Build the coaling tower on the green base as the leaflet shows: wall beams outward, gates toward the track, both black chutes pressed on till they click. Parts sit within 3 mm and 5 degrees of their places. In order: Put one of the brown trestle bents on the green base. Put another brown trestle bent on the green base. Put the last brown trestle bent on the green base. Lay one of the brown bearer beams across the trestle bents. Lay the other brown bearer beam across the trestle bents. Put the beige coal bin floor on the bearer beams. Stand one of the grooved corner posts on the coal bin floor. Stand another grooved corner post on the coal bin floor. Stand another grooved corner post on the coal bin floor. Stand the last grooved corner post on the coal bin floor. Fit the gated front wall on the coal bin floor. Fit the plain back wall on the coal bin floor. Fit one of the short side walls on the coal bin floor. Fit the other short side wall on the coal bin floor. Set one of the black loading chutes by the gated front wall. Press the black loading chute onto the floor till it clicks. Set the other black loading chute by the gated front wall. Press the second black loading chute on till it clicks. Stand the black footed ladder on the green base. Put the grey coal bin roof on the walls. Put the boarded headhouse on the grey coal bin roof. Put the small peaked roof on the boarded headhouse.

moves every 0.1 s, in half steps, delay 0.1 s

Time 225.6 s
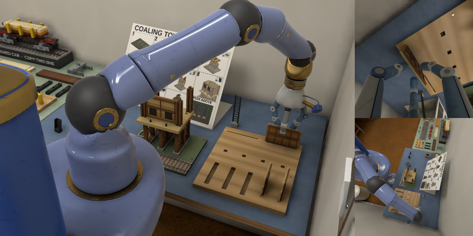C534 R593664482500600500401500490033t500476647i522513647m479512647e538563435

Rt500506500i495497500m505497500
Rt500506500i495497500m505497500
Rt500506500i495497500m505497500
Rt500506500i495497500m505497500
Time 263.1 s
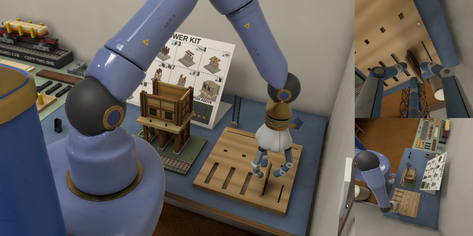C534 R569663432500600500510500401033t500475647i521512647m478512647e518537438

Rt500505500i495498500m504498500
Rt500505500i495498500m504498500
Rt500505500i495498500m504498500
Rt500505500i495497500m504498500
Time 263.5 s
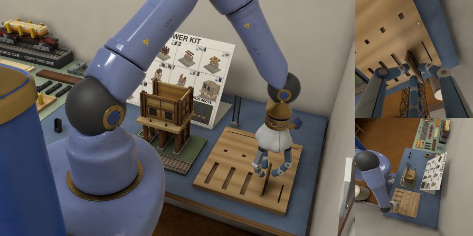C534 R569663432500600500510500401022t500482647i516509647m483510647e518537438

Rt500505500i495497500m504497500
Rt500505500i495497500m504497500
Rt500506500i500499500m505497500
Rt500507499i500500499m505498500
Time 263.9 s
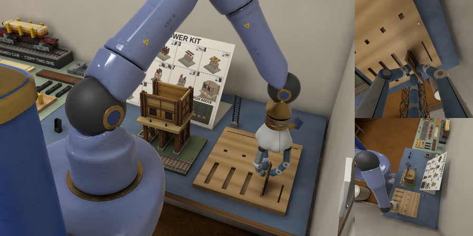C534 R569663432500600500510500401012t500487647i512508648m487507647e518537438

R500500500t500507499m505497500
Rt500507499m505497500
Rm506497499
Rt500505497i494496497m505498497
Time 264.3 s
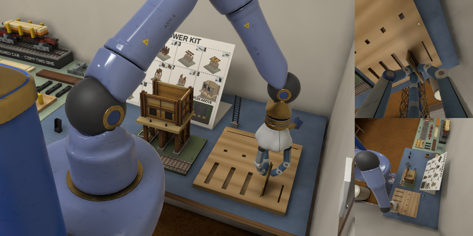C534 R568663432500600500510500401007t500491648i514509648m492504648e518537438

Rt500507495i489493495m508496494
R502498499t500508495i489493494m508496494
R500486500
R500472500
R500472500
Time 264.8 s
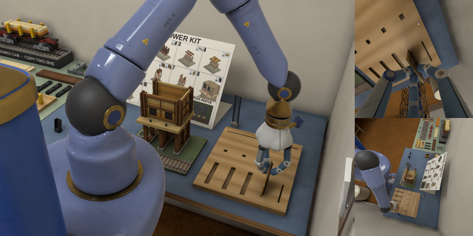C534 R569661432500600500510500401004t500493647i513509647m494503646e517536438

R500480500t500505497i492495496m505498497
R500490500i493494496
R500496500
hold
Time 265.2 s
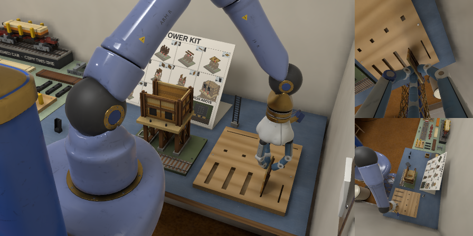C534 R569658432500600500510500401004t500493647i513509647m493503646e515533437

hold
R498486513500490500500
R492470527502480499500
R483450545502464499500
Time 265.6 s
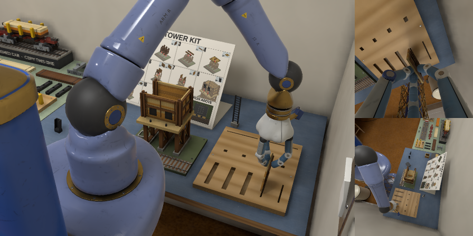C534 R568656434500600500515500401005t500492647i513509647m493503646e514533437

R476432562503450501500
R471426569503442501500
R465426570502436499500t500506497i491493495m506497496
R461428568502436499500t500507497i490493495m507497496
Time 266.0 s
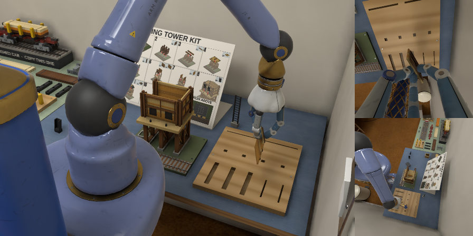C534 R563641448500600502552502414004t500492647i513509647m493503646e504525435

R459432564502436499500m508497496
R457438561502436499500
R454442558502434499500
R452446555502434499500
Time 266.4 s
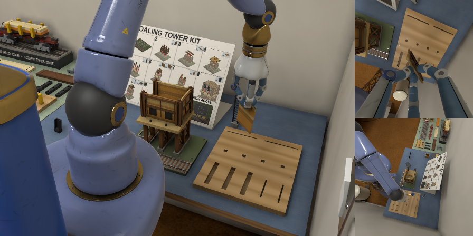C534 R554626462501600503586501450004t500493647i513509647m493503646e494518430

R450450551502436499500
R447456546502436499500
R444460545502436499500
R443462541501436497500
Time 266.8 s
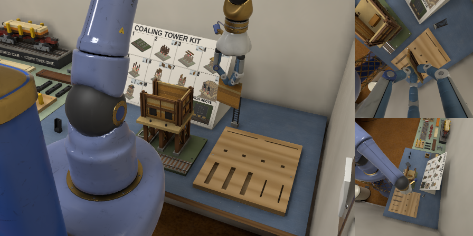C534 R543616473500600504600500497004t500493647i513509647m493503646e488514426

R441466538503436496500
R439470534504436498500
R438474532504436498500
R436478529503436496500
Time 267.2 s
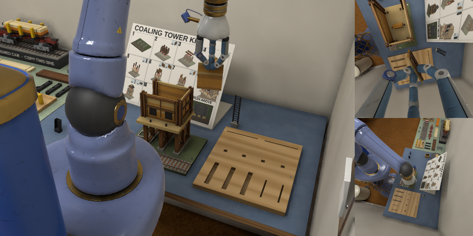C534 R529609482500600506589497545004t500493647i513509647m493503646e483511422

R432482524501434497500
R428486522501436497500
R429492519503436496500
R426496514503436496500
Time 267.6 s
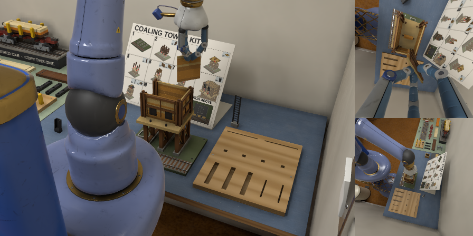C534 R514605488500600507556494583004t500493647i513509647m493503646e479509418

R424500510502436495500
R421506508502438495500
R423510504503440496500
R436514498503450496500
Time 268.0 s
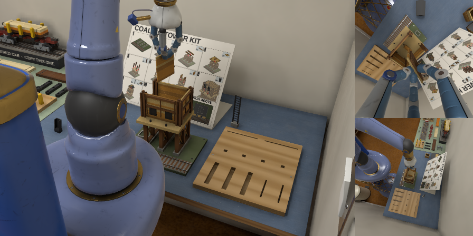C534 R497606490500600509510491599004t500493647i513509647m493503646e475508415

R451512496501464497500
R467510497500478500500t500506497i491493495m506497497
R483508498500488500500t500505498i493493496m505498498
R493504499m505498497
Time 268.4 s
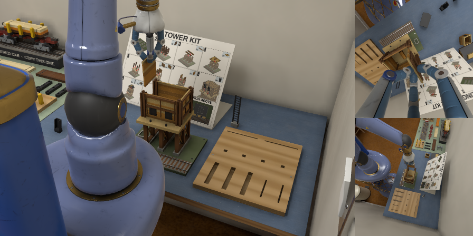C534 R488609490500600510486490599004t500493647i513509647m493503646e473507414

hold
Rt500505497i492494496
hold
hold
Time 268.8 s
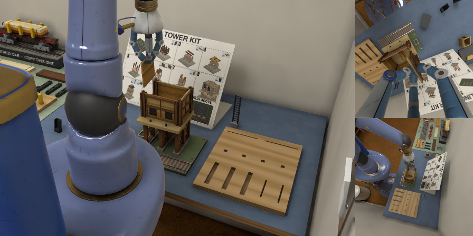C534 R487609490500600510485490598004t500492647i513508647m493503646e473508414

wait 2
R500500500
R501506502
R502510504499500503500
R503510505
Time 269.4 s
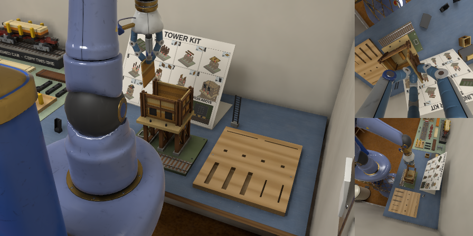C534 R487610490500600510485490598005t500492647i513509647m493503646e473508414

R502508504498502501500
R501506502
R500506500
R500506500
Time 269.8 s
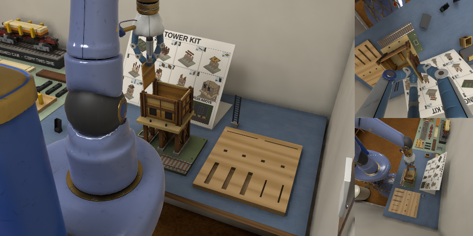C534 R487612491499600508486491599005t500492647i513509647m493503646e474508416

R499504498
R501504497
R501504497
R499504498
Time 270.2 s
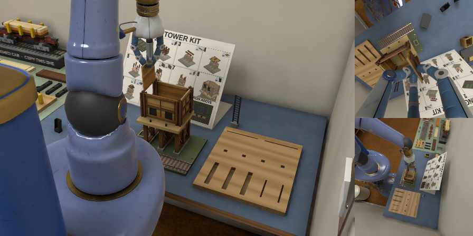C534 R487613491499600509486491599005t500492647i513509647m493503646e474508417

R499504498
R500504500
R501504502
hold
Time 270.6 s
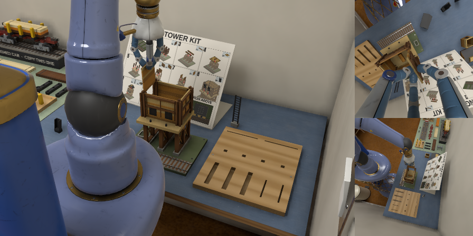C534 R487614491499600508486491599005t500492647i513509647m493503646e474509417

R500500500
hold
hold
hold
R501506502496500502500
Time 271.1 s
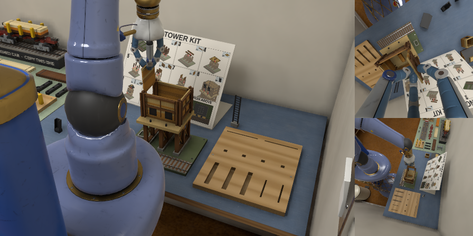C534 R487614491499600509486491599005t500492647i513509647m493503646e474509417

R503514505493500504500
R504518507493500504500
R503518505493500504500
R502522504495500503500
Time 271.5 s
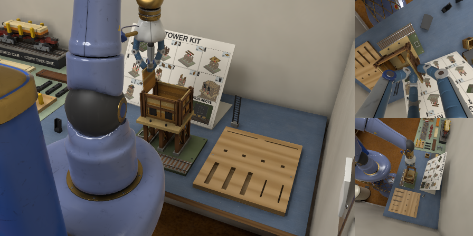C534 R488617492497600505486495599005t500492647i513509647m493503646e475510421

R502526504
R501530502
R500534500500500500500
R500536500
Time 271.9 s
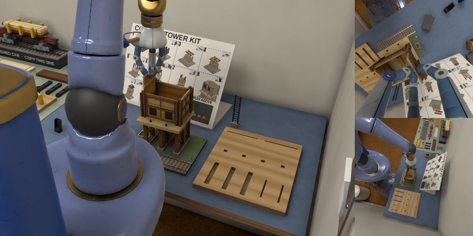C534 R488623492495600502486497599005t500492647i513509647m493503646e477512426

R500536500
R499530498
R499522498
R500516500
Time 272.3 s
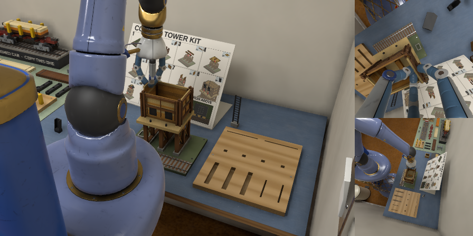C534 R488630492495600502486498599005t500492647i513509647m493503646e478514431

R500512500
R500508500
R500506500
hold
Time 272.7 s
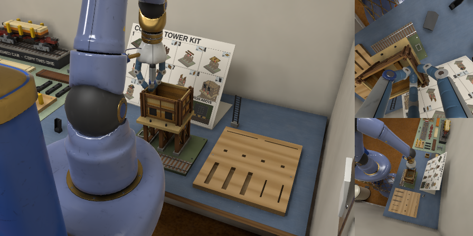C534 R488633492495600502486497599005t500492647i513509647m493503646e478515432

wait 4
Rt500502499i496497498m503499499
Rt500501500i499500500m501500500
Rt500499500i501500500m499501500
Rt500498500i501501500m498501500
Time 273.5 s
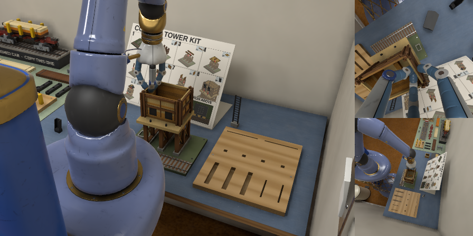C534 R488634492495600502486497599006t500492647i514509648m493503646e478515433

Rt500497499i502501499
Rt500497500i502501500m497502500
Rt500490500i507503499m492505500
Rt500490500m491506500
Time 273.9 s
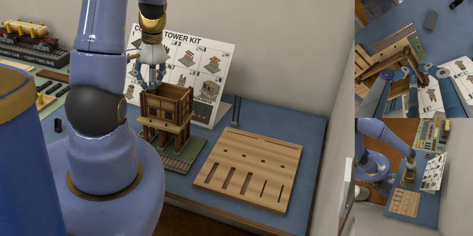C534 R488634492495600502486497599010t500489647i516510647m491504646e478515433

Ri503501500
Ri499499500m496503501
hold
hold
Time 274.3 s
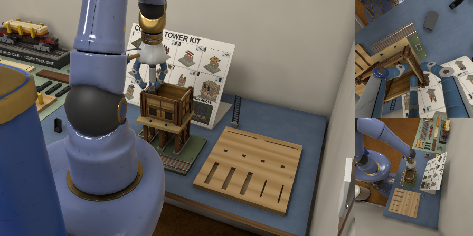C534 R488634492495600502486497599027t500479647i520512647m482509646e478515433

R500492500
R502478499
R505460504499506498500t500494500i504502500m495503500
R507442514497518495500t500491500i507504500m492505500
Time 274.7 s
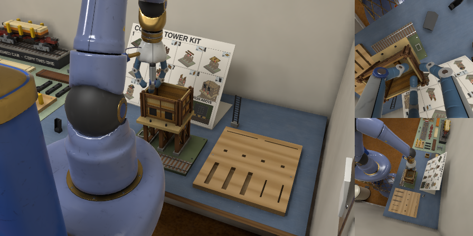C534 R488632492495600502486497599026t500479647i519511647m482510647e478514431

R511442526498534492500
R515452537499548489500
R516468544500554487500
R515482546501556484500
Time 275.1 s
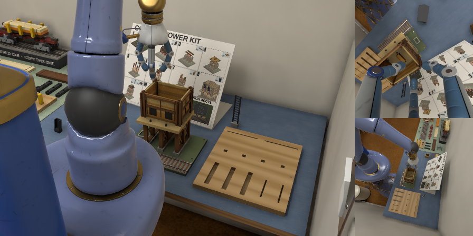C534 R491620497501600501510499600042t500470647i525515647m474515647e475513429

R513492547503556485500
R512500545506554486500
R510508536507544487500
R506512529506534490500
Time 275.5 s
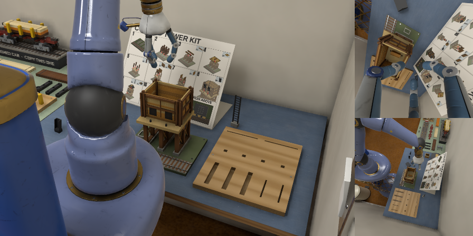C534 R494618507513599500549494587044t500470647i526515647m474515647e471517437

R505510518505522493500
R503508510503512496500
R500506504502506499500
hold
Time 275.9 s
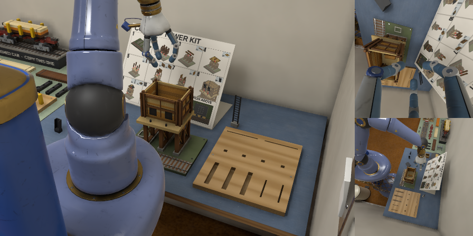C534 R496620512518598500564488576044t500470647i526515647m474515647e469520441

R500500500
hold
hold
B499501500
B497503500
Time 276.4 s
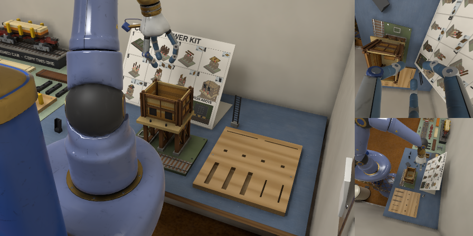C534 R496620512518598500565488575044t500470647i526515647m474515647e469520441

B493507500
B489510500
B486513500
B483517499
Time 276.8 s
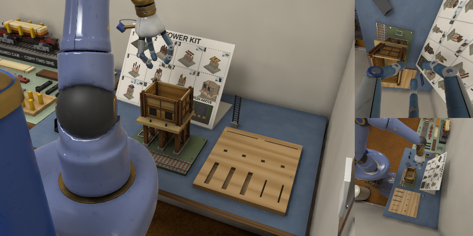C534 R491620510518598500565488575044t500470647i526515647m474515647e465520440

B479520499
B476522500
B474525500
B472527499
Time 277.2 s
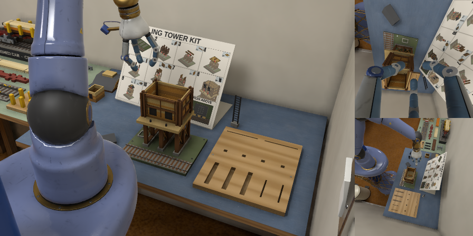C534 R479620505518598500565488575044t500470647i526515647m474515647e454520435

B470529499
B468531499
B467532499
B466532500
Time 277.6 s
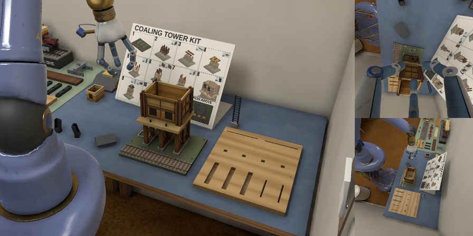C534 R462620498518598500565488575044t500470647i526515647m474515647e437520428

B466532500
B466533499
B467532499
B468530499
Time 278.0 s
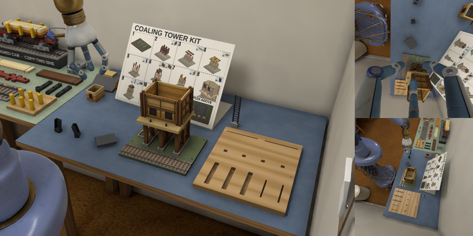C534 R443620490518598500565488575044t500470647i526515647m474515647e418520421

B469529499
B470528500
B473526500
B476524499
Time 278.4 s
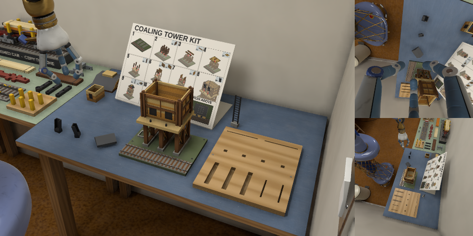C534 R426620483518598500565488575044t500470647i526515647m474515647e401520414

B478521499
B481518500
B484515500
B488512500
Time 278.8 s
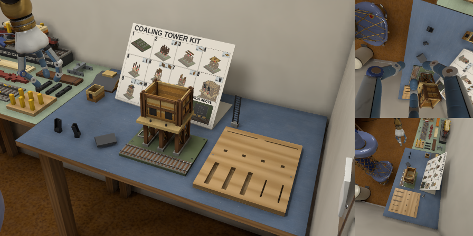C534 R414620478518598500566488575044t500470647i526515647m474515647e388520409

B491509500
B495505500
hold
hold
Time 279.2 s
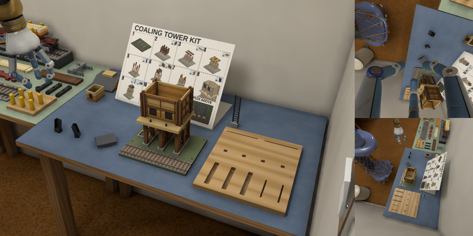C534 R410620477518598500566488575044t500470647i526515647m474515647e383520407

R504514507501508497500
R503532514504518495500
R508558528507532492500
R512582536510544488500
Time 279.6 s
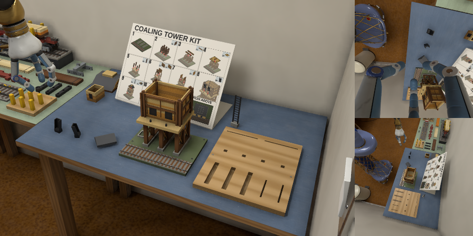C534 R411625479521598500572485567044t500470647i526515647m474515647e382522409

R512602545515552485500
R514610549517558484500
R514610549518558484500
R512604548520552483500
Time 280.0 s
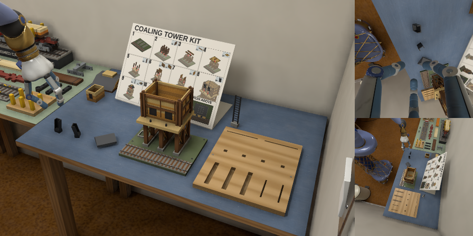C534 R414648489531595498590471531044t500470647i526515647m474515647e376537425

R509584538518542486500
R508562528515530490500
R507538517510518493500
R503522510507510496500
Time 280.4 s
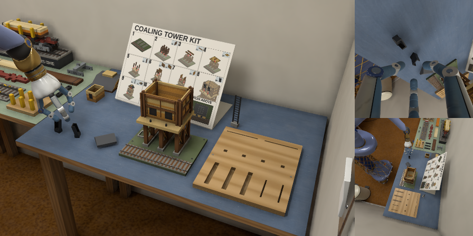C534 R417664497539592498592461501044t500470647i526515647m474515647e370557435

hold
hold
hold
hold
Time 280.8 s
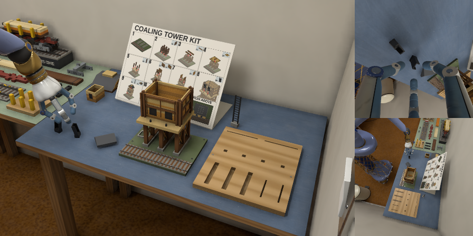C534 R417666497540592499591460498044t500470647i526515647m474515647e369560436

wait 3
R508514498499502498500
R514528497499504498500
R515534499
R514532497
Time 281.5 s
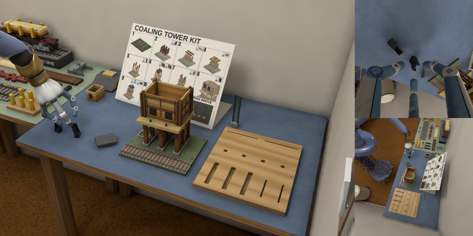C534 R418669497541591498591459497044t500470647i526515647m474515647e369562437

R511524499
R509516500
R504508500
hold
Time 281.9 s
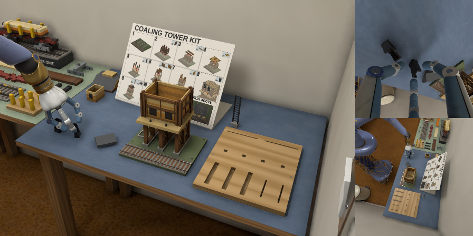C534 R421675497541591498591459497044t500470647i526515647m474515647e371566439

hold
Rt500503500i497498500m503498500
Rt500505500i495497500m505497500
Rt500505500
Rt500505500i495497500m505497500
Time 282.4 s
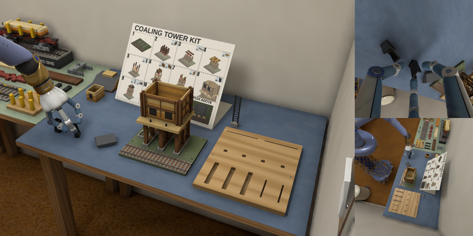C534 R421675497541591498591459497039t500473647i524514647m476514647e371567439

Rt500505500i495497500m505497500
Rt500505500i495497500m505497500
Rt500505500i495497500m505497500
Rt500505500i497498500m503499500
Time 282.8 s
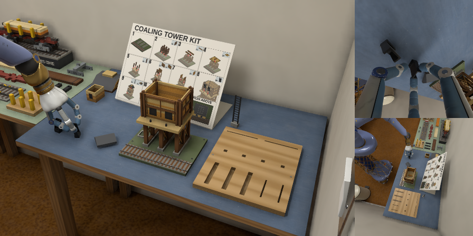C534 R421675497541591498591459497026t500479647i518510647m481511647e371566439

Rt500505500i499500499m501500499
Rt500505500
Rt500505500
Rt500505500
